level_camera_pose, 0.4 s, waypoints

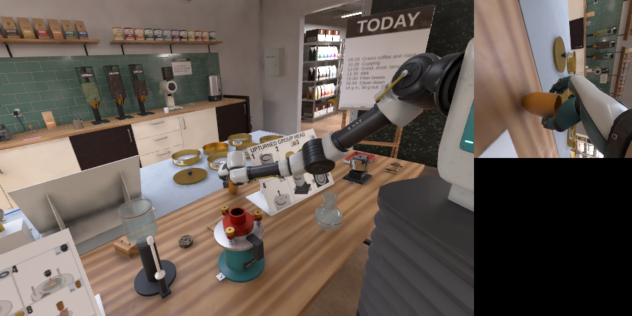R -61 502 962, 32 79 53, -86 -1 52, 54, tips 15 12 124, 24 80 125, 6 80 125, -10 40 66, -21 39 59. Base. Camera 1380, -3 37 93, 100 7 0
R485625491532579553414499552054t500500500i500500500m500500500r500500500l500500500 B500500500

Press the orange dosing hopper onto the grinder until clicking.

R485624490532579552414500551035t504542488i498477495m500478494r500500495l501501496
